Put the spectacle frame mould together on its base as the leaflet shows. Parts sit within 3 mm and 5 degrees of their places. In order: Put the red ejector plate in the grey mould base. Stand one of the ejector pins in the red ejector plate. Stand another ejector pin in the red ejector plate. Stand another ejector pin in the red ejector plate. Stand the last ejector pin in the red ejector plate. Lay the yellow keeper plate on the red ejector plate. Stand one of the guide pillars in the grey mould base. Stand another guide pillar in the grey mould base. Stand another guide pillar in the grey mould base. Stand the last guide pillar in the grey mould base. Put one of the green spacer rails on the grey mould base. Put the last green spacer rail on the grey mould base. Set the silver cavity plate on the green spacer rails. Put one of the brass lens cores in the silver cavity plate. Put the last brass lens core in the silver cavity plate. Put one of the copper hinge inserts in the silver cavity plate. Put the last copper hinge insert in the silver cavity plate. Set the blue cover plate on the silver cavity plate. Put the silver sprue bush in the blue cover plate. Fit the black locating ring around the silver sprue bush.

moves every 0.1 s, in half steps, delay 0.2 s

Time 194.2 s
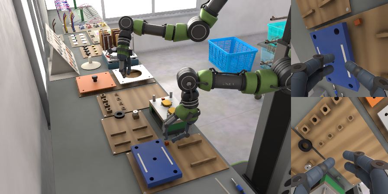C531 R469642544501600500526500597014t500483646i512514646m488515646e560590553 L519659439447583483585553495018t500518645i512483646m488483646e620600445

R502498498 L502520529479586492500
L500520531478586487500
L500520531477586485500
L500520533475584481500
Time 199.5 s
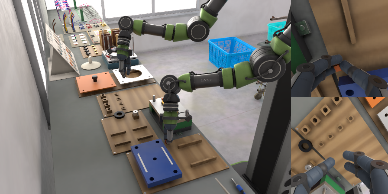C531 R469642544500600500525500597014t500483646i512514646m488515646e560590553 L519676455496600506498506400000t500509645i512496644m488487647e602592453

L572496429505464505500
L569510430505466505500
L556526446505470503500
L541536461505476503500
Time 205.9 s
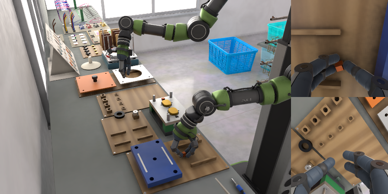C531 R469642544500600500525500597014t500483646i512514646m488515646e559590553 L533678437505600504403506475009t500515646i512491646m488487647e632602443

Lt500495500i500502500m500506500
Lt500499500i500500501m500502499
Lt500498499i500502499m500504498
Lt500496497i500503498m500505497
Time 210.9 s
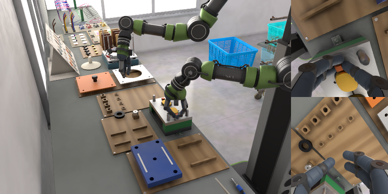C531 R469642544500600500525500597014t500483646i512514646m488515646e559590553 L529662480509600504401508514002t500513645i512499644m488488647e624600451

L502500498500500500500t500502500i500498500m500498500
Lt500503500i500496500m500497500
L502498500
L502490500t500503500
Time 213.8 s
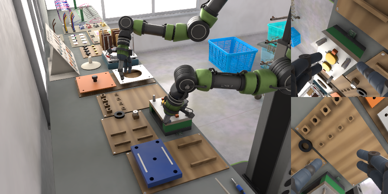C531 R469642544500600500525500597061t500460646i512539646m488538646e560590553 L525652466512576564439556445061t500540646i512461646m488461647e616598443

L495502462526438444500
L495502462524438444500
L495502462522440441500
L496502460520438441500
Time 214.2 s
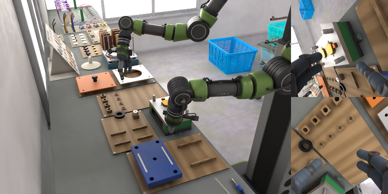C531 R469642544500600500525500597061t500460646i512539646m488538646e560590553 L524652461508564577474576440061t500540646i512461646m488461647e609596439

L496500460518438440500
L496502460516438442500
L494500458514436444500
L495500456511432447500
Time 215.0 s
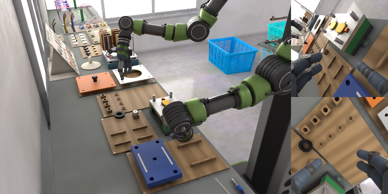C531 R469642544500600500525500597061t500460646i512539646m488538646e560590553 L521652448480548585563573473061t500540646i512461646m488461647e601591430

R521510439495490503500 L496500450501416474500
R528514412491486504500 L493500452503416476500
R534518391489482506500 L493500452504416478500
R540522375489478506500 L493500452508414479500
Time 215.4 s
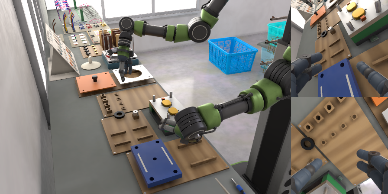C531 R470643540500600499523501597061t500460646i512539646m488538646e561591551 L519653440455553572580560506061t500540646i512461646m488461647e609595430

R541522368486476507500 L493500452512414480500
R544526366486474507500 L492500451515416478500
R544524366484474509500 L491502453519418477500
R544526366484474507500 L491502453524420474500
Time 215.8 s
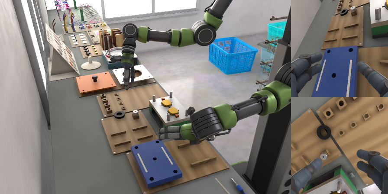C531 R475646524497600494514507599061t500460646i512539646m488538646e566593546 L517653433436558550576551540061t500540646i512461646m488461647e619599433

R544524366484474507500 L491504453528422473500
R542524366484474507500 L489506453533424470500
R544524366484474507500 L487508453537426467500
R542524366482474509500 L487510453540430463500
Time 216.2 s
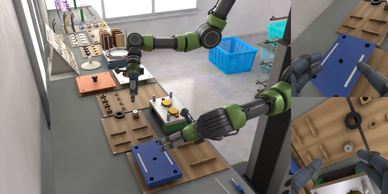C531 R482650500494599484497516599061t500460646i512539646m488538646e570595541 L515654424426564522553534578061t500540646i512461646m488461647e624600434

R544524366482474509500 L487512453543434460500
R544524366484474507500 L489518455546438456500
R542524366484474507500 L488522459548444453500
R542524366484476507500 L491528465549450449500
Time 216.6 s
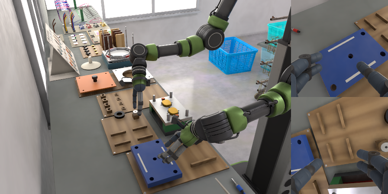C531 R488655478493597475483524596061t500460646i512539646m488538646e571595536 L513656416434574509522507597061t500540646i512461646m488461647e622599432

R540526373486476507500 L491528472547458448500
R537526387487480505500 L494528480543466450500
R527528416489484504500 L496522489535476458500
R520528443491488504500 L499516494527484467500
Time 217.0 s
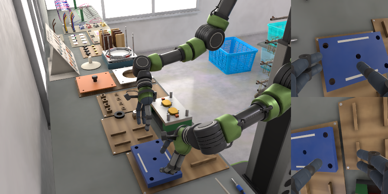C531 R494658459494594468470529591061t500460646i512539646m488538646e568592529 L511660410450586512494483598061t500540646i512461646m488461647e613595426

R512520472 L500506498517492479500
R506510489 L502502500
hold
hold
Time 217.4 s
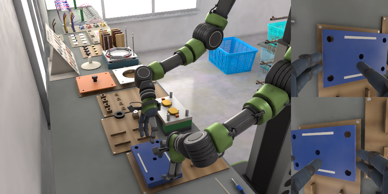C531 R498663445495592462461533586061t500460646i512539646m488538646e565589523 L511664408469592525475467591061t500540646i512461646m488461647e603590420

hold
hold
hold
hold
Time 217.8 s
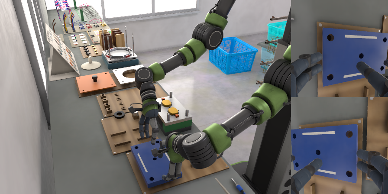C531 R498664444494592461461534586061t500460646i512539646m488538646e565589523 L511664408471592526474466590061t500540646i512461646m488461647e602589419

L500498502
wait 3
R502508500 L501506504
R500518500500502500500 L503516505
R500530500 L503528507
R500536500 L501534504
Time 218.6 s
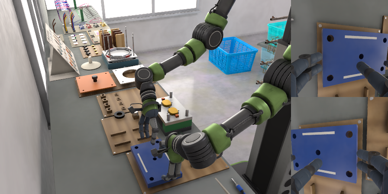C531 R498664444494592461461534586061t500460646i512539646m488538646e564589523 L511664408471592526474466590061t500540646i512461646m488461647e602589419

R502534500 L502534502
R502528502 L502530502
R504518503
L504508503
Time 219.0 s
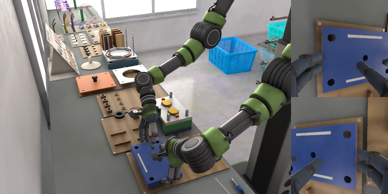C531 R498669444494592461461534586061t500460646i512539646m488538646e562587521 L511669409471592526474466590061t500540646i512461646m488461647e600587418

R504500503500500500500
hold
hold
hold
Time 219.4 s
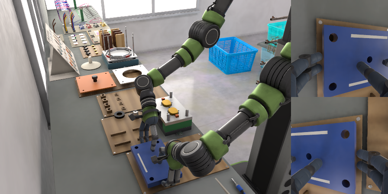C531 R498672444494592461461534586061t500460646i512539646m488538646e560586520 L511672409471592526474466590061t500540646i512461646m488461647e598586417

R503496495 L498496508
R505496487 L497496516
R508494479 L494496521
R509492477 L495494525
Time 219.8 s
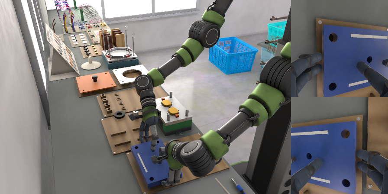C531 R498672444494592462461533586061t500460646i512539646m488538646e560585520 L510672409471592526474466590061t500540646i512461646m488461647e598586417

R511492476 L492494527i500502500
R511492474i500495500m500495500 L492494529i500505500m500505500
R511494478498498500500i500491501m500491501 L492496527i500509500m500509500
R510496480i500487501m500487501 L495498524i500513500m500513500
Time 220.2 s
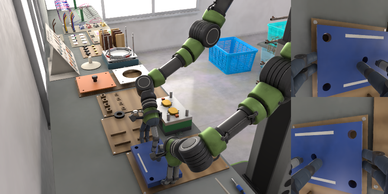C531 R499671441494592462462533586070t500460646i512547646m488547646e560585518 L509671411471592525474467591070t500540646i512453646m488453647e598586418

Ri500482500m500482500 Li500517500m500517500
Ri500479500m500478500 L496498518i500521500m500521500
R508490489i500476499m500475499 L497492516i500524500m500524499
R508482489i500473499m500473499 L499484516i500526500m500526499
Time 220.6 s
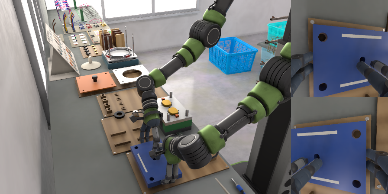C531 R499671440494593463462532587075t500460646i512553646m488553646e560584517 L509671413471593524473468591075t500540646i512448646m488448646e599587420

R510468492i500471498m500471498 L499470516504502503500i500529499m500529498
R509454496i500469498m500468497 L501456516i500531498m500531498
R510434502i500467497m500467496 L503440523i500533497m500533497
R514424511i500465496m500465496 L506428530i500534496m500534496
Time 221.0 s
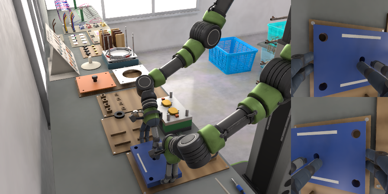C531 R499670440494593463462532587074t500460646i512551647m488551647e561586518 L509669412471593524473468591074t500540646i512449647m488449646e600588420

R516422520i500465495m500465495 L510426543i500535495m500535495
R518426530i500464494m500464494 L510428553i500535494m500536494
R519434538i500465493m500465493 L513438566i500535493m500536493
R521440549i500465493m500464493 L513444576i500536493m500536493
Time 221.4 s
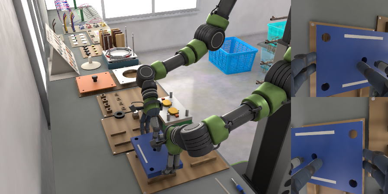C531 R499660444494593463462532587069t500460646i512546647m488546647e567590523 L510660414471593524473468591069t500540646i512454647m488453647e606592423

R525448556i500465492m500465492 L515450587i500535492m500536492
R530454565i500465492m500465492 L517456595i500535492m500536492
R532462572m500465492 L521464606i500535492
R535468579i500466492 L524470613m500535492
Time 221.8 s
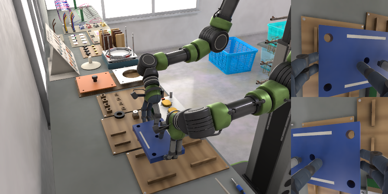C531 R501652454494593463462532587065t500460646i512542646m488542646e573595529 L513652422471593523472469591065t500540646i512458646m488458646e612596428

R536476585i500466492m500465492 L525476619i500535492m500535492
R537480591i500466492 L526482626
R541486600 L527486636m500535491
R543490611i500466492 L529490647i500534492m500535491
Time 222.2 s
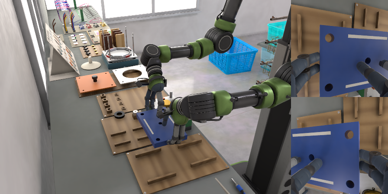C531 R505648469494593463462532587063t500460646i512540646m488540646e581599537 L517648436471593523473469591063t500540646i512460646m488459646e619599435

R547492620m500466491 L534490656i500534492
R548494624 L535490660
R547494620m500466491 L534490656i500534492
R545496609 L529490647
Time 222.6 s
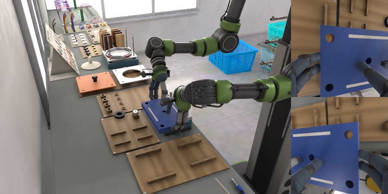C531 R509647486493593463462532587062t500460646i512539646m488540646e590601543 L521648453471593523472469591062t500540646i512460646m488460646e627601441

R541496592 L525490630m500535491
R536498575m500466492 L520490610i500534492
R530498553 L515488589
R526498534 L510490569
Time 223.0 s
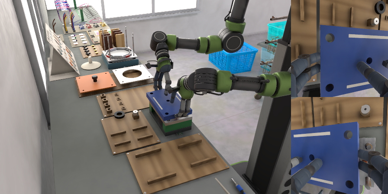C531 R515647508493593463462532587062t500460646i512539646m488539646e598603547 L527648475471593523473469591062t500540646i512460646m488461646e634602444

R520496514 L506490550i500534492
hold
hold
R513498484 L494486519
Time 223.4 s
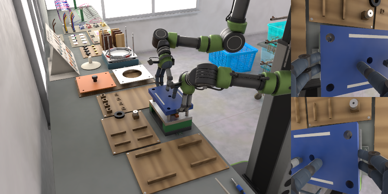C531 R517647516493593463462532587062t500460646i512539646m488539646e600603548 L530649483471593523473469591061t500540646i512461646m488461646e637603445

Ri500468493
Lm500533491
R514500482494498499500m500466492 L494488519504502503500
R513506484492500498500 L492490519502504502500
R513510484489500496500 L492492519500506502500
R515514485489502496500i500469493 L492494519498506502500
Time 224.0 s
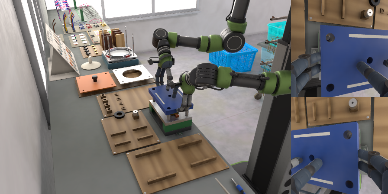C531 R517647516494593463462532587062t500460646i512538647m488539646e600603548 L530649484471593523473469591061t500540646i512461646m488462646e637603445

R513514484489500496500 L492496519498506502500
R514512482 L494496519
R514510482 L494498519
R514508482 L494500519m500532492
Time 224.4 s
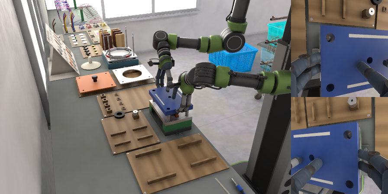C531 R517649517494592460464535586062t500460646i512538647m488539646e601603548 L529650484473594521474472593061t500540646i512461646m488462646e635602445

R514508482 L494500519
R512510482m500466493 L494500519
Ri500470493
R512504482 L496494520
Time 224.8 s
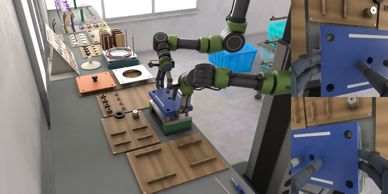C531 R517651517494591460464535586062t500460646i512539647m488539646e601603548 L529652484473594520474473593061t500540646i512461646m488461646e635602445

Rm500466492
L496490518
hold
Li500533493
R512498480 L494492517m500531492
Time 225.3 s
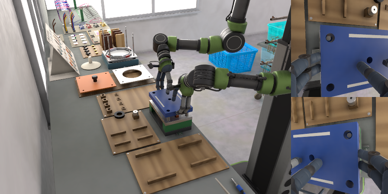C531 R517652517494591460464535586062t500460646i512539647m488539647e600603548 L529652484473594520475473593061t500540646i512461646m488462646e635602445

R512510480 L494502517
R512520480496498499500m500466491 L494514517508502502500
R514528480 L494522517
R514528480 L494522517i500533492
R514524480496498497500 L494516517
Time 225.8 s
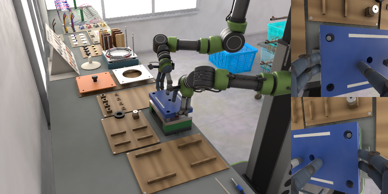C531 R517654517494591460464535586062t500460646i512539647m488539647e600603548 L529654484473594520475473593062t500540646i512461647m488461646e635602445

R512518480i500471493 L496510518
R512510482
R512504482496496499500 Lm500531492
hold
